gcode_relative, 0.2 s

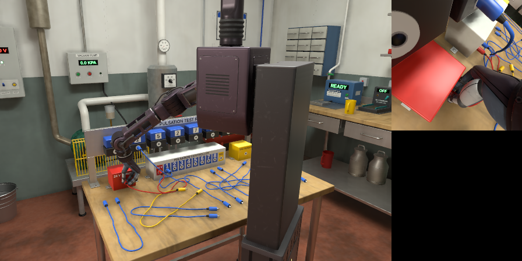R 543 -69 861, 28 28 -92, -41 -83 -37, 7, tips 13 26 105, 18 46 107, 4 45 108, -10 41 102, -23 39 92. Base. Camera -271 727 1414, 49 -82 -28, -86 -51 0

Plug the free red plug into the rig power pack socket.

G91 G1 X0.0 Y0.0 Z0.0 A0.0 B0.0 C0.0 S0.0
M100 (thumb) -4.3 -30.8 17.3
M100 (index) 2.6 25.7 9.9
M100 (middle) -0.7 18.5 5.9
M100 (ring) -1.3 14.8 2.1
M100 (little) -1.1 12.7 1.0
